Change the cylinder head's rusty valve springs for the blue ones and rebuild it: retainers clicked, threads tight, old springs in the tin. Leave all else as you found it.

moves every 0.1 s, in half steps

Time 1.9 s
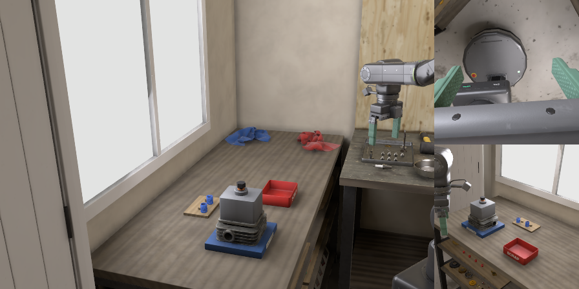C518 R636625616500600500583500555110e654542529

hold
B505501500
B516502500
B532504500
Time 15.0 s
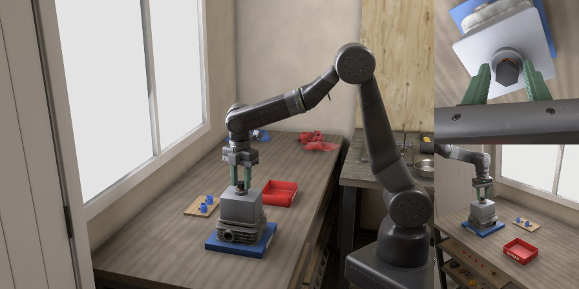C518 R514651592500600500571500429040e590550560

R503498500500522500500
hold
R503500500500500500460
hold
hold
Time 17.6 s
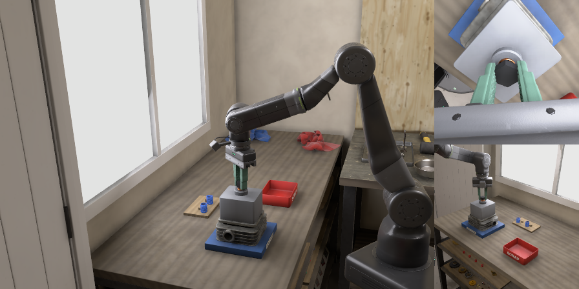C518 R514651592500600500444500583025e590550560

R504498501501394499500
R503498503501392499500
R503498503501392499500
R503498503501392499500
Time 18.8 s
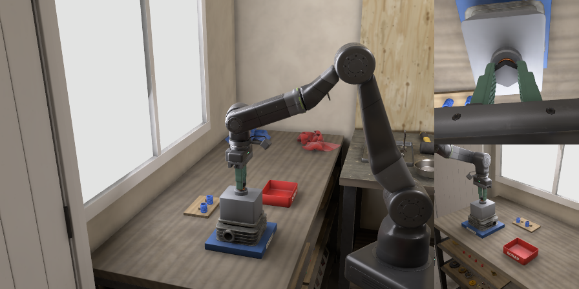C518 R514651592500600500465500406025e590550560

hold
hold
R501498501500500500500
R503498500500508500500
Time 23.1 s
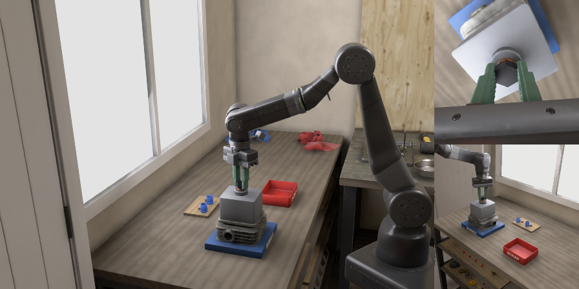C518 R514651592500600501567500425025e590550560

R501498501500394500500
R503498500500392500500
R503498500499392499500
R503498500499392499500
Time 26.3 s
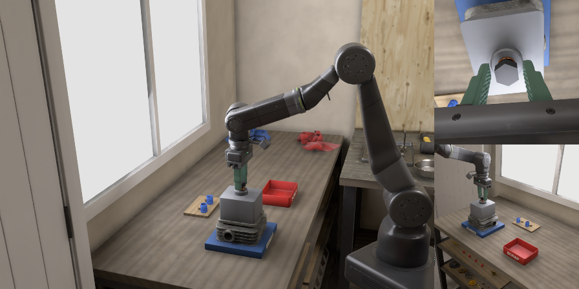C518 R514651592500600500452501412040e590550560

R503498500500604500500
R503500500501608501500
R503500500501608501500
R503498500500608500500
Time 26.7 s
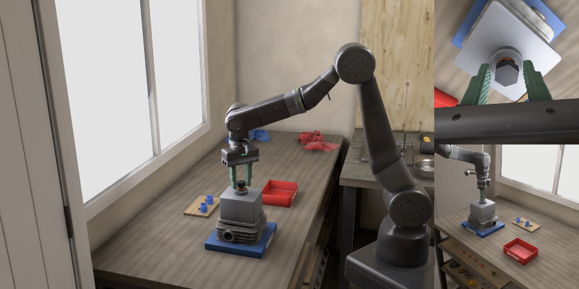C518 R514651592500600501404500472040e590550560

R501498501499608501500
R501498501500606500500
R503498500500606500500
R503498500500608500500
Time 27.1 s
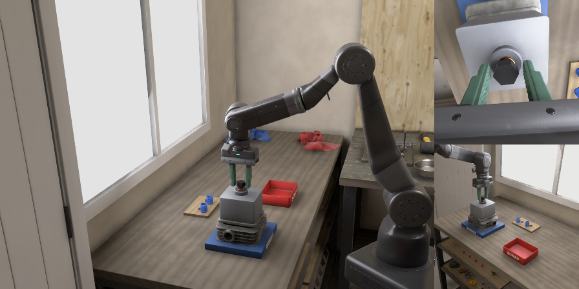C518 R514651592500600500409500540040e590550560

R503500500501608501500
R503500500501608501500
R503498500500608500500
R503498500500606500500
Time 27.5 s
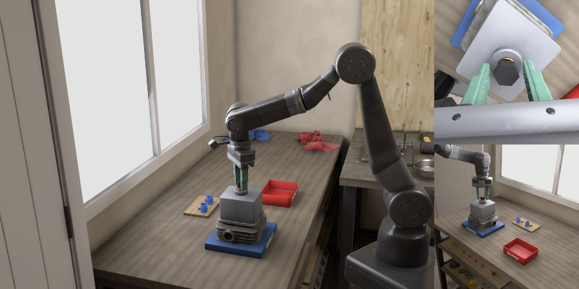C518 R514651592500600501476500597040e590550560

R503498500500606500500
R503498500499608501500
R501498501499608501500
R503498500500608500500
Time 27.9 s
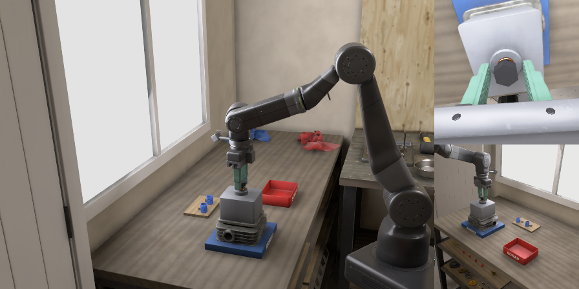C518 R514651592500600500553500585040e590550560

R503500500500608500500
R503500500500606500500
R503498500500606500500
R503498500501608501500
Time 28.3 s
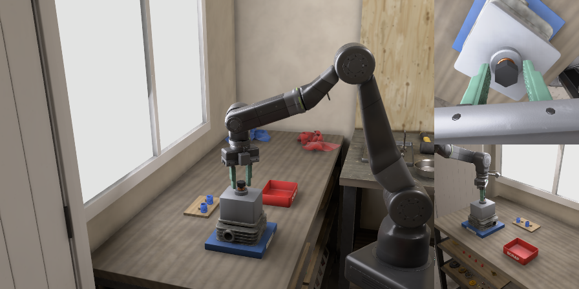C518 R514651592500600500595500530040e590550560

R503498500501608501500
R503498500500608500500
R501498501500608500500
R501500501500600500500
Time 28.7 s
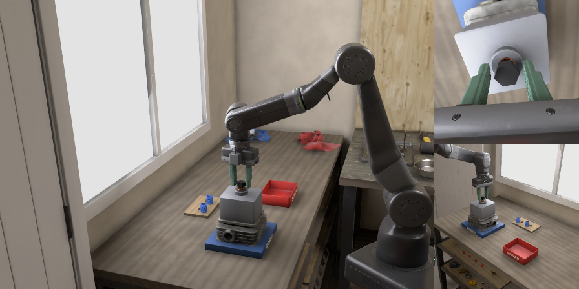C518 R514651592501600500588500452040e590550560

R503498500501562501500
R503498500501522501500
hold
R503500500499500501460
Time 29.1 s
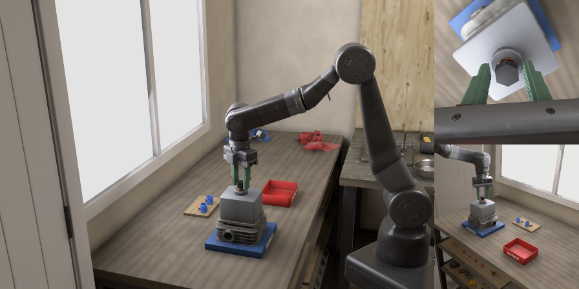C518 R514651592500600501563500423040e590550560

hold
R503498500
hold
hold
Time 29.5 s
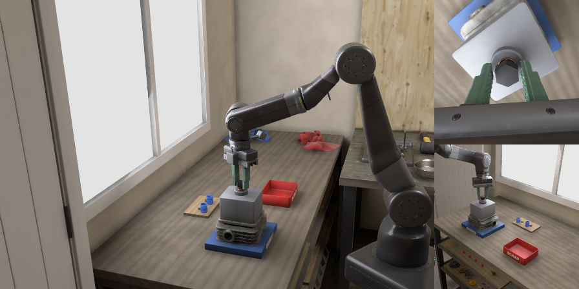C518 R514651592500600500563500423034e590550560

hold
hold
hold
R501498501500454500500
R501498501500410500500
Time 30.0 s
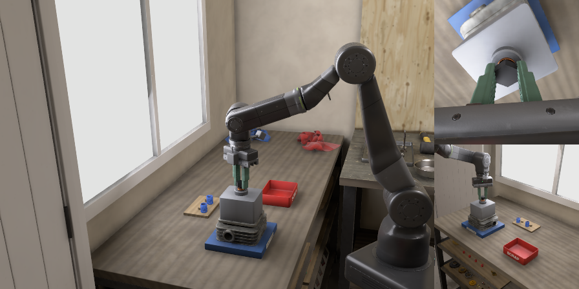C518 R514651592500600500573500432025e590550560

R501498501500394500500
R503498500500392500500
R503498500500392500500
R503498500501392499500
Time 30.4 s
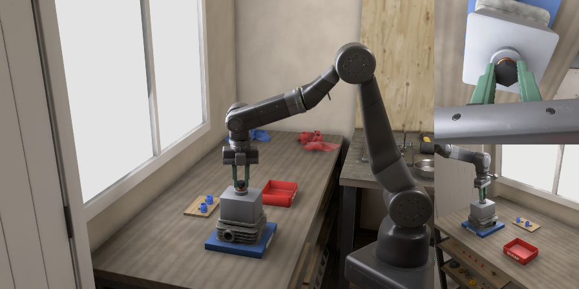C518 R514651592500600500600500495025e590550560

R503498500501394499500
R503498500500394500500
R503498500500392500500
R503498500501392499500
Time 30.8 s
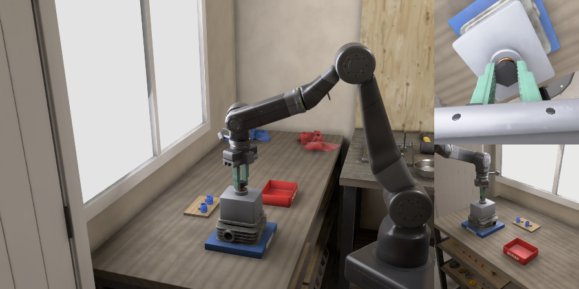C518 R514651592500600500566500575025e590550560

R503498500500392500500
R503498500500392500500
R504498501501392499500
R504498501500392500500
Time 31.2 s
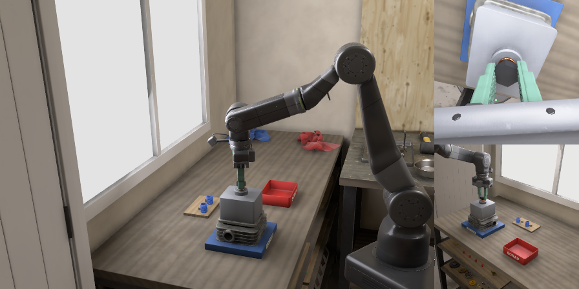C518 R514651592500600500501500600025e590550560

R504498501500392500500
R504498501500394500500
R503498503500394500500
R503498503500392500500
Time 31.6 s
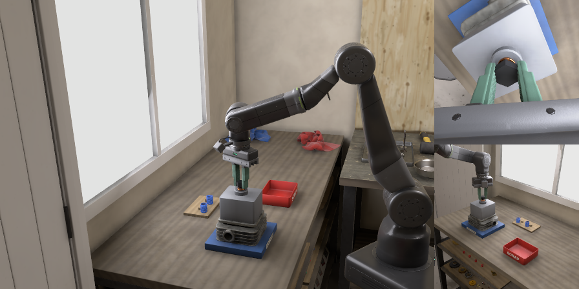C518 R514651592500600500422500563025e590550560

R503498503500392500500
R501498501500392500500
R501498501500392500500
R501498501500392500500
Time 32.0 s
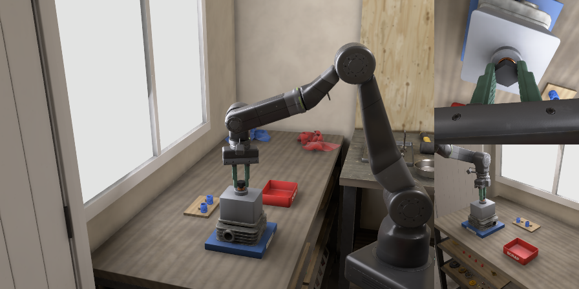C518 R514651592500600500401500487025e590550560

R503498503500392500500
R501498501500394500500
R501498501500394500500
R501498501500400500515
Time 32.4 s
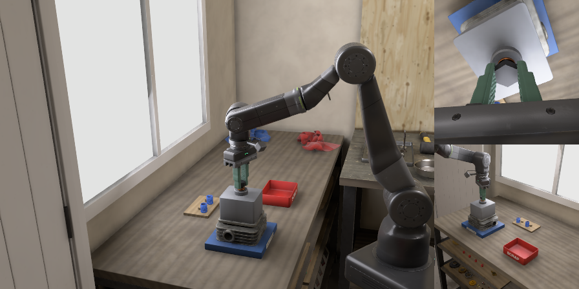C518 R514651592500600500440500420025e590550560

R501498501500436500500
R501498501500476500500
hold
R503500500500508500500
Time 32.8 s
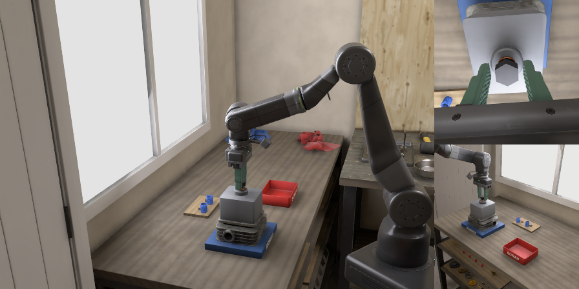C518 R514651592500600500465500406040e590550560

R503498500500546500500
R503498500500586500500
R503498500500604500500
R503500500500606500500
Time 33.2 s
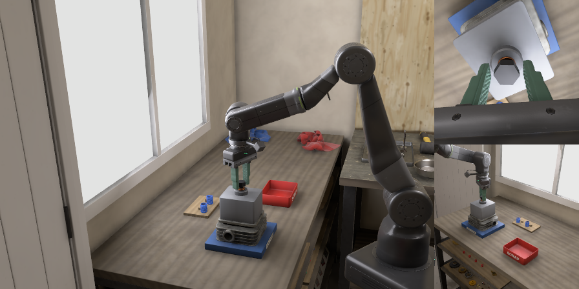C518 R514651592500600500423500437040e590550560

R503500500501608501500
R503498500501608501500
R503498500500606500500
R501498501500606500500
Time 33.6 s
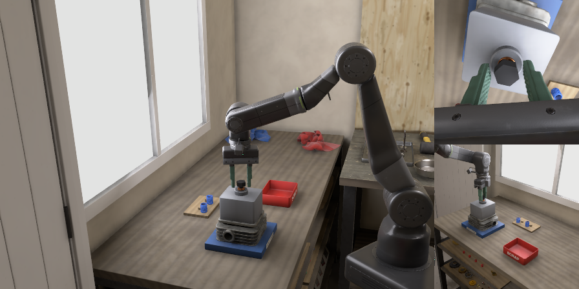C518 R514651592500600500400500502040e590550560

R501498501500608500500
R503498500500608500500
R503500500500608500500
R503500500500608500500
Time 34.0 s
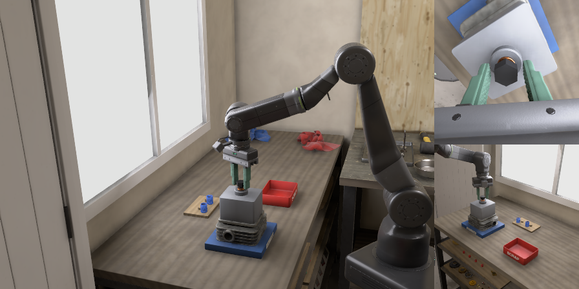C518 R514651592500600500432500573040e590550560

R503498500501608501500
R503498500501606501500
R503498500500606500500
R503498500499608501500
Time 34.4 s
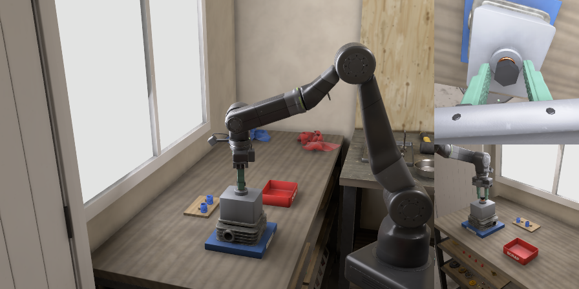C518 R514651592500600500515499599040e590550560

R503498500499608501500
R503498500500608500500
R501498501500608500500
R503500500500606500500
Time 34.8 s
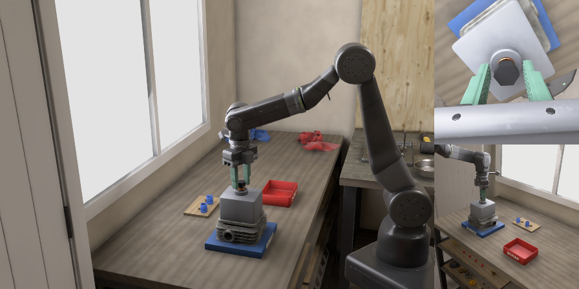C518 R514651592500600500582500557040e590550560

R503500500500606500500
R503498500501608501500
R503498500501608501500
R503498500500608500500
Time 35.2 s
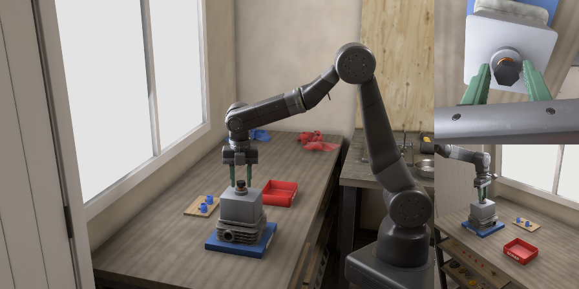C518 R514651592500600501598500480040e590550560

R503498500500608500500
R501498501500600500500
R503498500500562503500
R503500500500522503500
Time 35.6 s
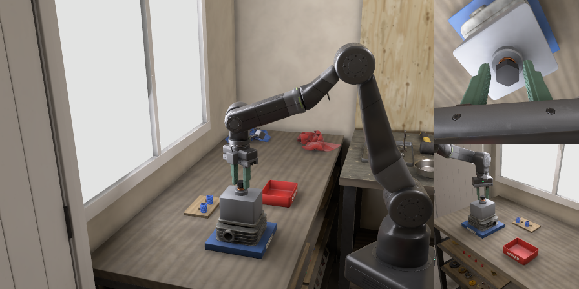C518 R514651592500600500565500424040e590550560

hold
R503498500500500500460
hold
hold
hold
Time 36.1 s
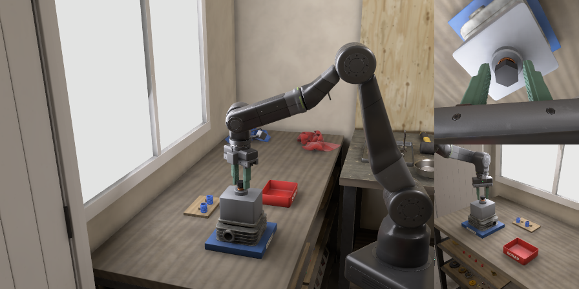C518 R514651592500600500563500423032e591550560

hold
hold
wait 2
R501498501500454500500
R501498501500408500500
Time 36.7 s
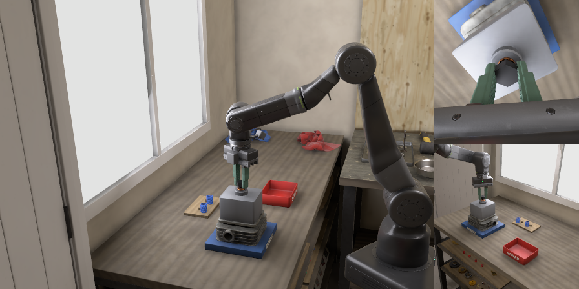C518 R514651592500600500573500432025e591550560

R501498501500392500500
R503498500500392500500
R503498500500390500500
R503498500501390499500
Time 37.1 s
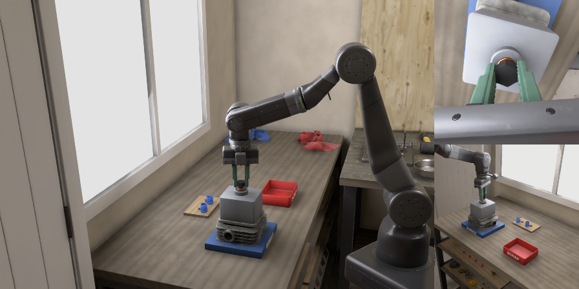C518 R514651592500600500600500506025e591550560

R503498500501390499500
R503498500501390499500
R503498500501390499500
R503498500501392499500
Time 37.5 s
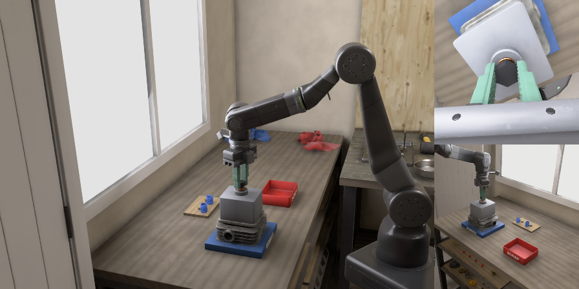C518 R514651592500600500563500577025e591550560

R503498500501392499500
R504498501501390499500
R504498501500390500500
R504498501500390500500
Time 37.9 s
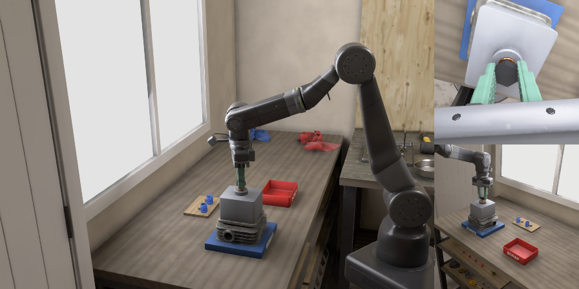C518 R514651592500600500487500599025e590550560

R504498501501390499500
R504498501500390500500
R503498503500390500500
R503498503500390500500
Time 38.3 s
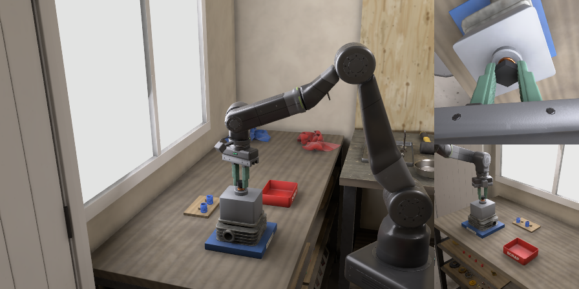C518 R514651592500600500418500558025e590550560

R503498503501392501500
R503498503500392500500
R503498503500390500500
R503498503500390500500
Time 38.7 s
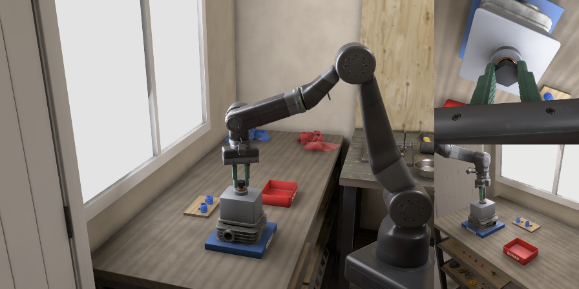C518 R514651592500600500400500490025e591550560

R501498501500390500500
R501500501501394501500
R501500501501414501500
R501498501500438500500
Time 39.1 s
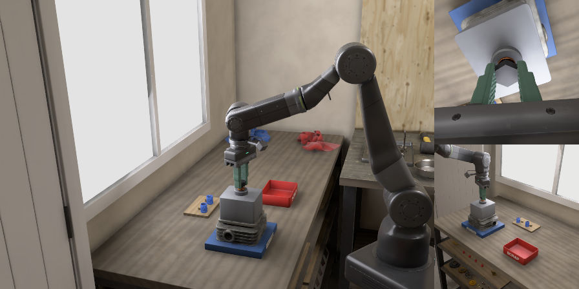C518 R514651592500600500442500419025e591550560

R501496501500466500500
R501494501500488500500
R501494501
hold
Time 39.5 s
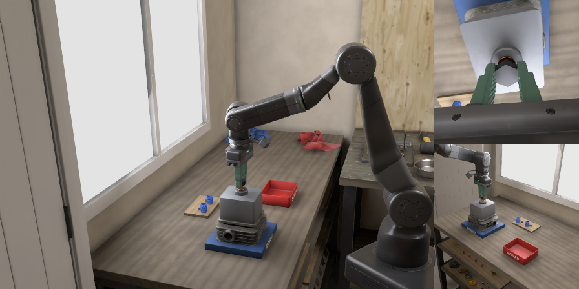C518 R514650592500600500456500410025e591550560

hold
R503500500
R503504500501500501535
hold
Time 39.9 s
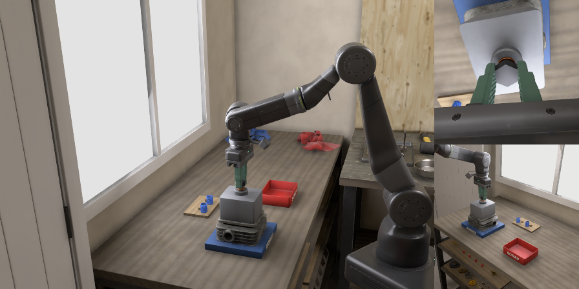C518 R514651592500600501455501410025e591550560

hold
hold
hold
hold
R501500501
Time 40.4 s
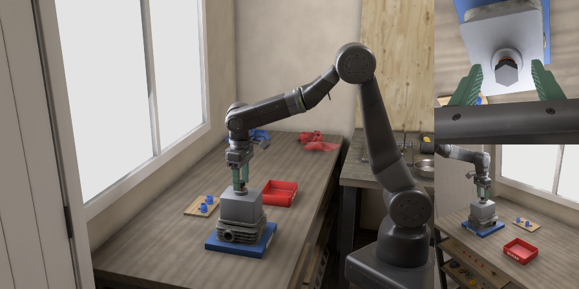C518 R514651592500600501455501411060e591550560

R501510501
R503520500
R503524500
R503522500
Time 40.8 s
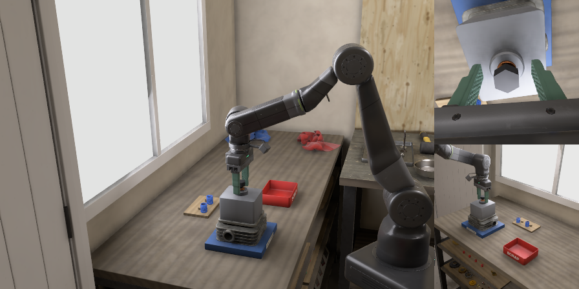C518 R514654592500600501455501411060e589551560

R503514500
R503504500
hold
R503498500500500500460
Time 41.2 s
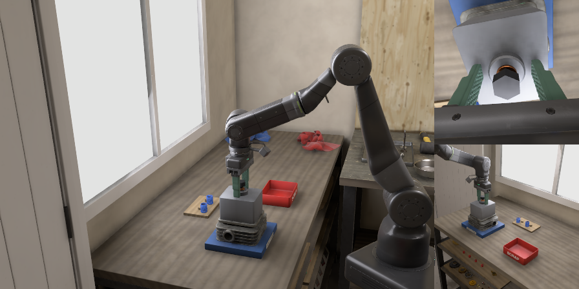C518 R514656592500600501455501411060e588551560

R503498500500500500460
R503498500500500500460
R503498500499500501460
R503498500499500501490
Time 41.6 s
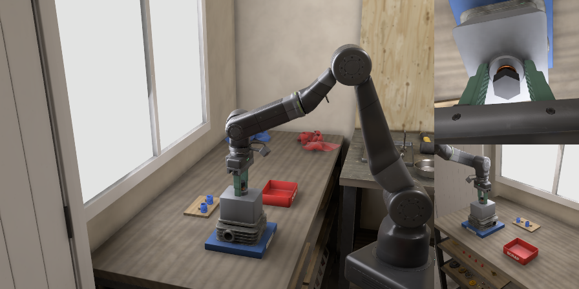C518 R514656592500600500455500410043e588551560

R503498500500500500490
R503498500500500500490
hold
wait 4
R501494501
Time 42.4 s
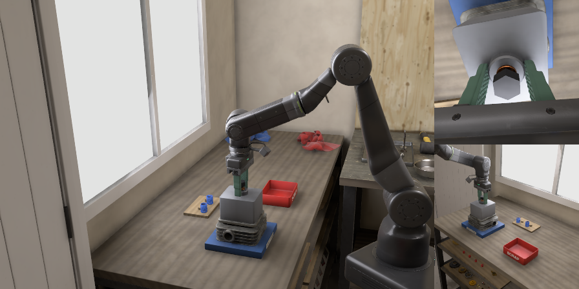C518 R514656592500600500455500410043e588551560

R501488501
R503480500
R504474498
R503458500
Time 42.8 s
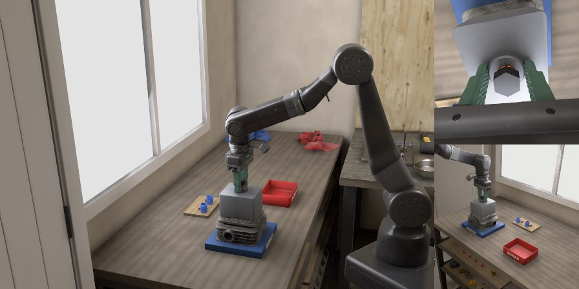C518 R514654592500600500455500411043e590550560

R503440500
R503432500
R501432499
R500434494
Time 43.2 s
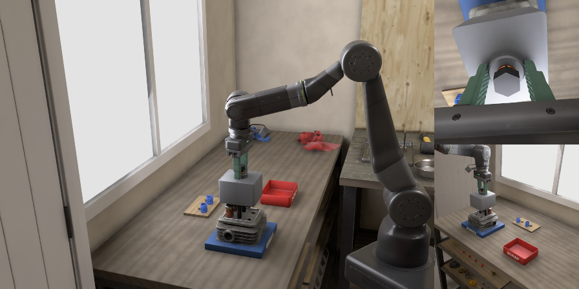C518 R514640592500600500455500411043e594548559

R498438487
R491456468
R480476445
R471498421
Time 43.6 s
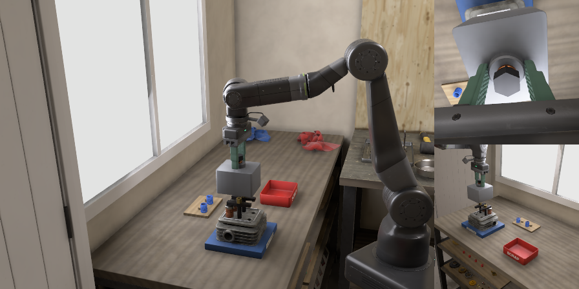C518 R512631587500600500455500411043e596547557

R466514408
R466526406
R468536413
R476558431
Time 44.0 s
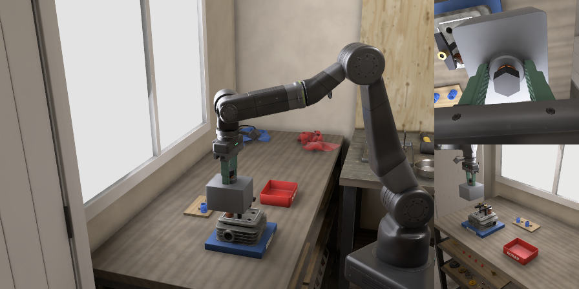C518 R505635568500600501455501410043e591549551

R481576449
R486590461
R488594465
R491596468
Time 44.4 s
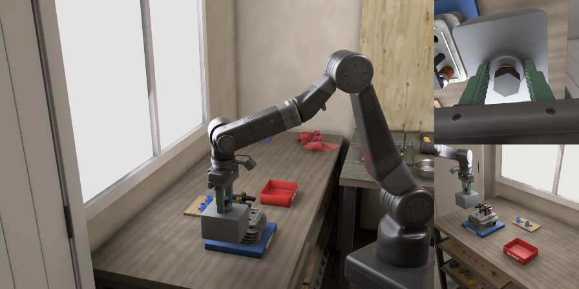C518 R500656555500600500455500410043e582554547

R491590471
R493576478
R496560486
R501544493
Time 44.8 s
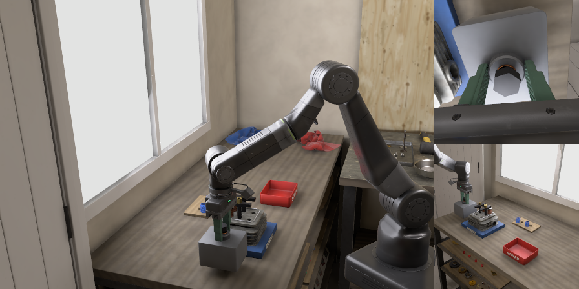C518 R498672551500600500455501410043e572560544

R503530497
R503520500
R501514501
R501506501
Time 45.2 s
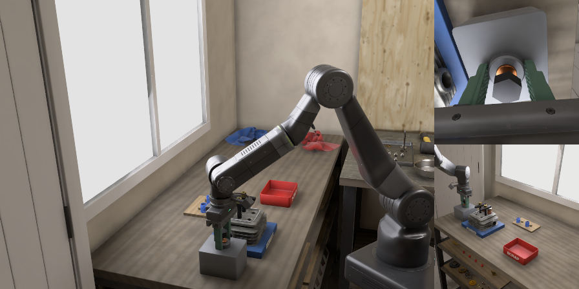C518 R498679550500600500455500411043e569562543

hold
hold
R503500500500500500517
hold
hold
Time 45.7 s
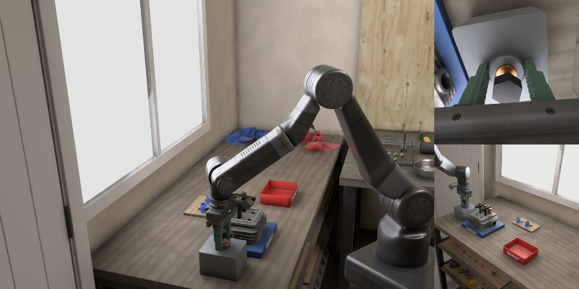C518 R498679550500600501455501411043e569562543

hold
hold
hold
R501492501
R501478501
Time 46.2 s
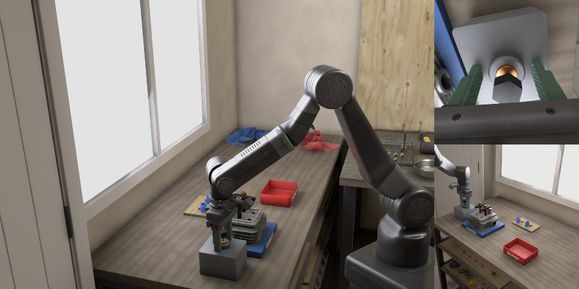C518 R498679550500600500455500411060e569562543

R501456501500504500470
R503434503500514500500
R505430507500528500500
R506442511500544500500
